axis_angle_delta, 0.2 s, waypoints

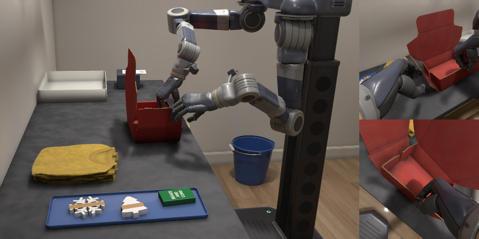R 441 25 834, -22 -4 -98, 96 18 -22, 0, tips 14 41 123, 16 54 124, 5 53 123, -12 50 120, -27 52 109. L 430 228 891, 26 -48 -84, -94 8 -34, 28, tips 16 -30 123, 20 -71 125, 4 -74 125, -13 -77 122, -27 -79 110. Base. Camera 690 1541 1355, -17 -93 -33, -98 17 3

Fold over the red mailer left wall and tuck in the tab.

right position: -0.2 -0.1 -0.6; rotation: -0.37 0.93 -0.03 0.6; thumb: 0.5 2.7 -1.4; index: 0.3 -1.6 -0.7; middle: 0.0 -0.7 -0.3; ring: 0.0 0.0 0.1; little: 0.0 0.0 0.0
left position: 0.6 -4.0 0.9; rotation: 0.61 -0.66 -0.44 9.0; gripper: 4.6; thumb: -0.1 1.4 0.2; index: 0.1 -0.8 0.1; middle: 0.0 -0.4 0.1; ring: 0.0 -0.2 0.0; little: 0.0 -0.2 0.0
base: 0.0 0.0 0.0
